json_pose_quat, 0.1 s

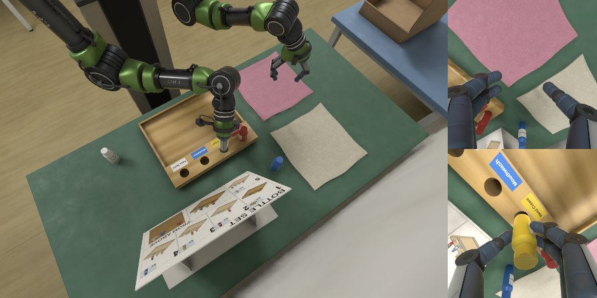R 464 67 113, -2 2 -100, -82 57 3, 22, tips 0 -20 144, 12 19 146, -12 19 147. L 396 380 167, 0 0 -100, 71 71 0, 60, tips 0 39 146, 12 -38 146, -12 -38 146. Base. Camera 746 -126 844, -32 22 -92, 55 84 1
{"right": {"position": [0.464, 0.067, 0.113], "rotation": [0.005, 0.463, -0.886, -0.016], "gripper": 0.022, "thumb": [0.000, -0.020, 0.144], "index": [0.012, 0.019, 0.146], "middle": [-0.012, 0.019, 0.147]}, "left": {"position": [0.396, 0.380, 0.167], "rotation": [0.002, -0.384, -0.923, 0.001], "gripper": 0.060, "thumb": [0.000, 0.039, 0.146], "index": [0.012, -0.038, 0.146], "middle": [-0.012, -0.038, 0.146]}, "base": [0.000, 0.000, 0.000]}

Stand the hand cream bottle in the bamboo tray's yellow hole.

{"right": {"position": [0.465, 0.067, 0.096], "rotation": [-0.020, 0.464, -0.885, -0.026], "gripper": 0.007, "thumb": [0.000, 0.001, 0.136], "index": [0.012, 0.002, 0.139], "middle": [-0.012, 0.000, 0.140]}, "left": {"thumb": [0.000, 0.039, 0.145], "index": [0.012, -0.039, 0.146], "middle": [-0.012, -0.039, 0.146]}}
